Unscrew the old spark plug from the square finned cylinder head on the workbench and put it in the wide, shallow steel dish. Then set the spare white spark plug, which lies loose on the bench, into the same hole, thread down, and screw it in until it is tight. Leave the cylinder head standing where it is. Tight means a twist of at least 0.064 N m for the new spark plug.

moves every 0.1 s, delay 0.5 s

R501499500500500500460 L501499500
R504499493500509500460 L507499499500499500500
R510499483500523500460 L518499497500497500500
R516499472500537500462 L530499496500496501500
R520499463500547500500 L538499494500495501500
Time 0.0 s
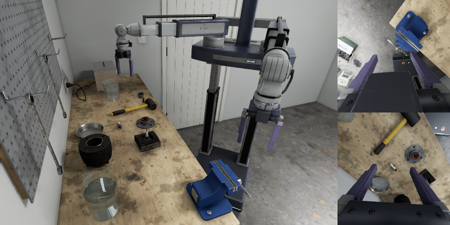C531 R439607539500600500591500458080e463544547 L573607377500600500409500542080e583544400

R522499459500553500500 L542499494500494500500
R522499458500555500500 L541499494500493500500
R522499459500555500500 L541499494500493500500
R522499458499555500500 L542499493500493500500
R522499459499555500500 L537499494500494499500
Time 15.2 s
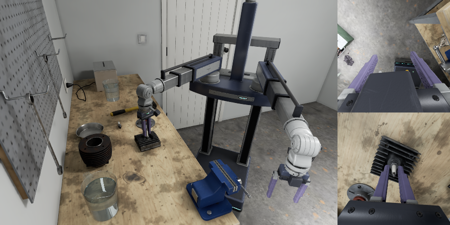C531 R475664469500600500416500446020e492601488 L609664371500600500403500523080e615601396

R500499500500533500500
R500499500500514500500
hold
R501499501500500500481
hold
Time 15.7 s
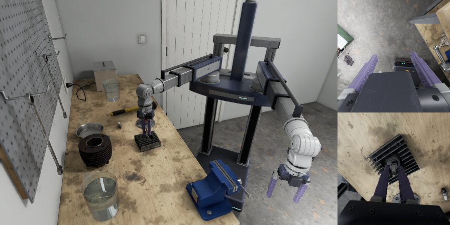C531 R475664469500600500407500538020e492601488 L609664371500600500403500523080e615601396

hold
hold
hold
hold
hold
hold
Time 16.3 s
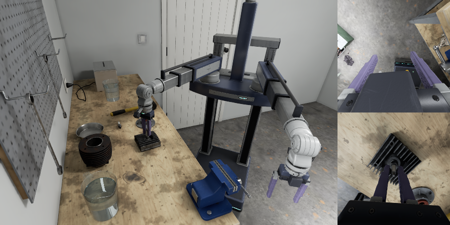C531 R475664469500600500413500549019e492601488 L609664371500600500403500523080e615601396

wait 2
R500499501500477500500
R500499501500453500500
R500499501500442500500
R501499500500441500500
R501499500500442500500
R501499500500441500500
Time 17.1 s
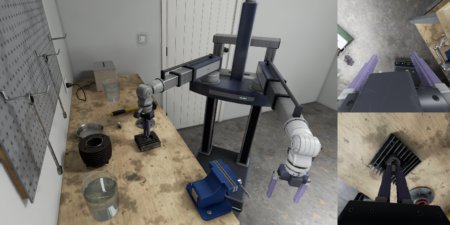C531 R475664469500600500408500539010e492601488 L609664371500600500403500523080e615601396

R501499501500441500500
R501499501500441500500
R501499501500441500500
R502499501500441500500
R502499501500441500500
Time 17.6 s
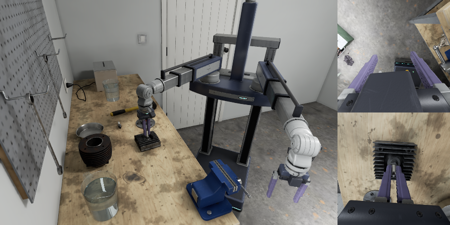C531 R475664469500600500419500441010e492601488 L609664371500600500403500523080e615601396

R502499501500441499500
R502499501501441499500
R502499502501441500500
R502499502500441500500
R501499502501441499500
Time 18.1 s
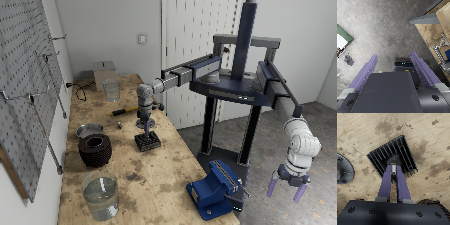C531 R475664469499600500511500401010e492601488 L609664371500600500403500523080e615601396

R501499502501441499500
R501499502501442500500
R501499502501441500500
R501499502501441500500
R501499502501442500500
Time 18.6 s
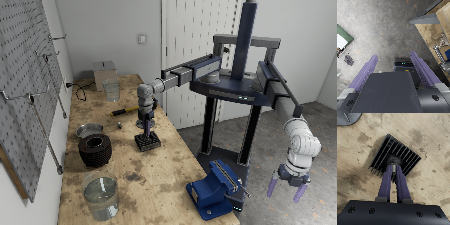C531 R475664469500600499592500460010e492601488 L609664371500600500403500523080e615601396

R500499502501441500500
R500499502501441500500
R500500502501442500500
R500500502501442500500
R500500502500442500500
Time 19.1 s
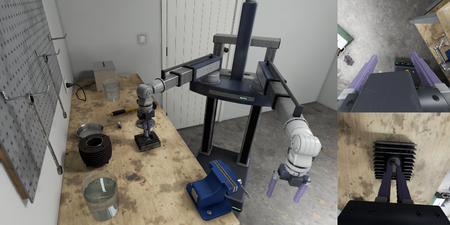C531 R475664469500600499581501559010e492601488 L609664371500600500403500523080e615601396

R500500502500441500500
R500500501501444500500
R500500501501465500500
R500500501500486500500
hold
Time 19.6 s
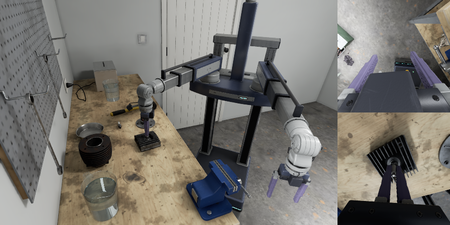C531 R475664469500600499490500599010e492601488 L609664371500600500403500523080e615601396

hold
R500500501501501500510
hold
hold
hold
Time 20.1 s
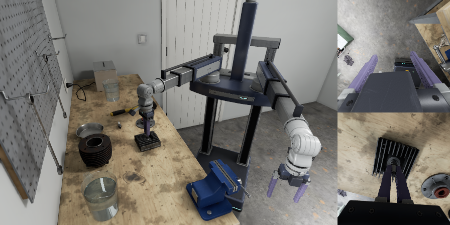C531 R475664469500600499440500580010e492601488 L609664371500600500403500523080e615601396

hold
hold
R500498500500504500500
R500499500499523500500
R500499500499544500500
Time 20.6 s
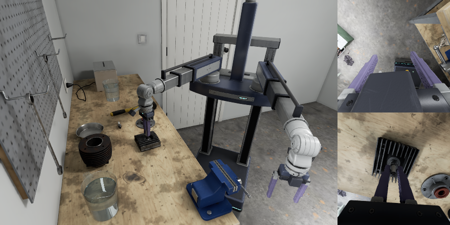C531 R475664469500600500441500580020e492602488 L609664371500600500403500523080e615602396

R501499501500556500500
R501499501500558500500
R500499501500559500500
R500499500500560500500
R500499500500558500500
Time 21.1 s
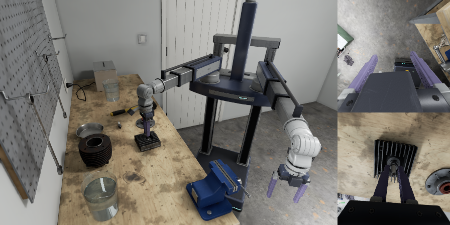C531 R475664469500600500469500595020e492601489 L609664371500600500403500523080e615601396

R501499500500558500500
R500499501500559500500
R500499501500559500500
R500499501500558500500
R501499500500558500500
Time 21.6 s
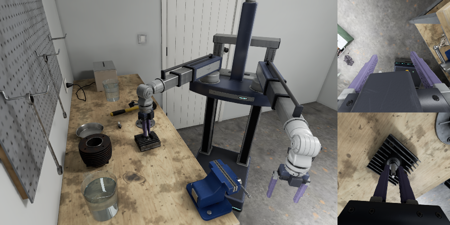C531 R475664469500600500566500575020e492601488 L609664371500600500403500523080e615601396

R501499500500559500500
R500499500500559500500
R500499501500559500500
R500499501500560500500
R500499501500559500500
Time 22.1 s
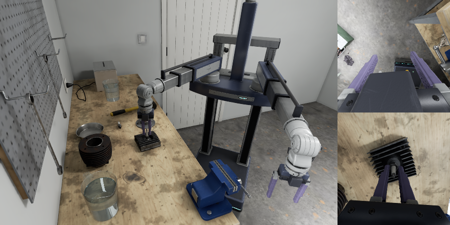C531 R475664469500600500598500481020e492601488 L609664371500600500403500523080e615601396

R500499500500558500500
R500499500500558500500
R501499500500559501500
R501499501500559501500
R500499501500558500500
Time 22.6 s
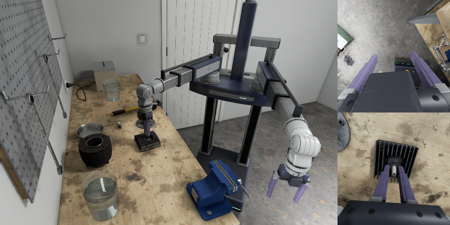C531 R475664470500600500541500409020e492601488 L609664371500600500403500523080e615601396

R500499501499558500500
R500499500499559500500
R501499500500559500500
R500499500500559500500
R500499501500559500500
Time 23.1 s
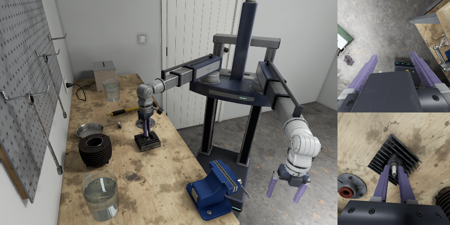C531 R475664470500600500434500425020e492601488 L609664371500600500403500523080e615601396

R500499501500555500500
R501499501500536500500
R501499500500514500500
hold
R500499500500500500480
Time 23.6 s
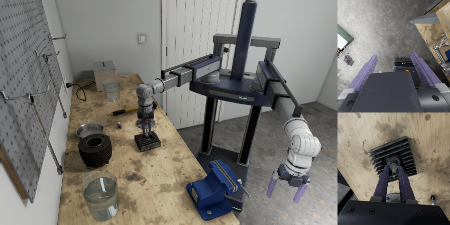C531 R475664469500600500402500519020e492601488 L609664371500600500403500523080e615601396

hold
hold
hold
hold
hold
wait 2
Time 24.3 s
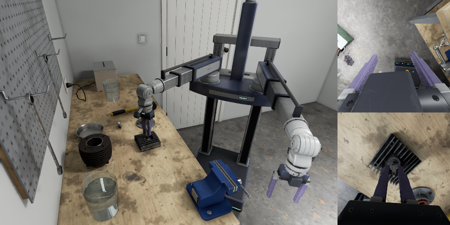C531 R475664469500600500413500549020e492601488 L609664371500600500403500523080e615601396

R500499501500477500500
R500499501500453500500
R500499501500442500500
R501499501500442500500
R501499501500441500500
R501499501500441500500
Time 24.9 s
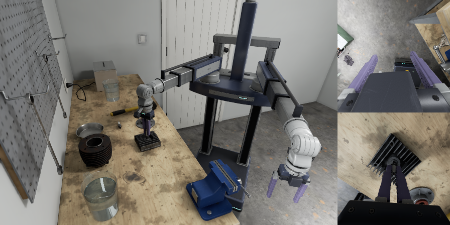C531 R475664469500600500412500547010e492601488 L609664371500600500403500523080e615601396

R501499501500441500500
R501499501500441500500
R501499501500441500500
R501499501500442500500
R501499501500442500500
